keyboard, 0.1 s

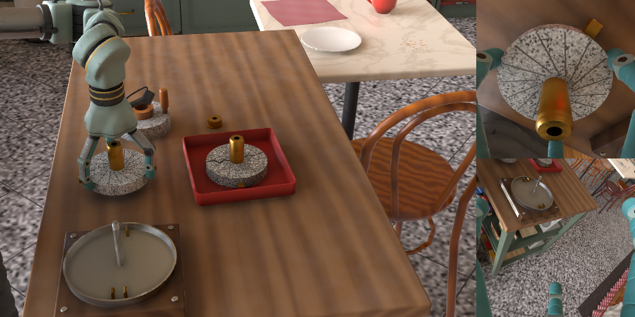R -352 462 410, 59 39 70, 77 -1 -64, 142, tips 0 -82 147, 71 41 147, -71 41 147. L -226 688 960, 0 100 0, 98 0 -21, 113, tips 0 64 147, 56 -33 147, -55 -31 147. Base. Camera 1589, 0 57 82, 100 0 0

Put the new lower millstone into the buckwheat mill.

L> d3 r24 s16 q5 x15
